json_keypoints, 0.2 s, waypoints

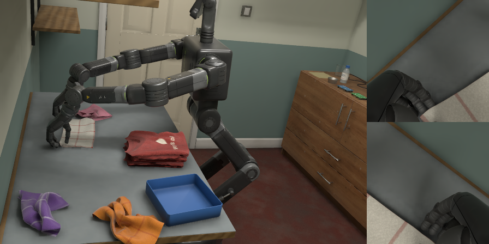R 642 53 20, -24 4 -97, 97 3 -24, 21, tips 15 31 124, 21 67 126, 4 68 126, -12 66 122, -28 68 110. L 648 279 19, -24 -3 -97, -97 7 24, 20, tips 15 -31 124, 21 -66 125, 4 -67 125, -12 -66 122, -28 -68 110. Base. Camera 586 1742 784, -26 -88 -40, -96 23 13
{"right": {"points": [670.1, 47.2, 136.6, 621.7, 51.9, 24.9, 661.6, 53.1, 15.2], "thumb": [15.4, 31.1, 123.9], "index": [21.1, 66.6, 125.5], "middle": [4.4, 67.7, 125.5], "ring": [-12.4, 65.5, 121.6], "little": [-28.0, 68.5, 109.9]}, "left": {"points": [677.4, 282.3, 135.1, 628.6, 280.0, 23.7, 667.6, 277.1, 13.9], "thumb": [15.5, -31.3, 123.7], "index": [21.0, -66.1, 125.0], "middle": [3.8, -67.2, 125.2], "ring": [-12.4, -66.4, 122.1], "little": [-27.8, -67.9, 109.5]}, "base": [0.0, 0.0, 0.000]}

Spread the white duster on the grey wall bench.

{"right": {"points": [670.0, 47.4, 136.6, 615.2, 51.9, 26.6, 667.9, 53.4, 13.8], "thumb": [15.2, 22.6, 124.6], "index": [21.4, 71.6, 125.8], "middle": [4.4, 71.9, 125.8], "ring": [-12.7, 72.0, 121.6], "little": [-28.0, 73.5, 108.9]}, "left": {"points": [677.3, 282.4, 135.3, 621.6, 280.4, 25.5, 674.3, 276.6, 12.4], "thumb": [15.4, -21.5, 124.0], "index": [20.7, -70.9, 125.8], "middle": [3.8, -71.4, 125.7], "ring": [-12.4, -72.4, 121.1], "little": [-27.8, -73.9, 109.5]}, "base": [0.0, 0.2, 0.000]}
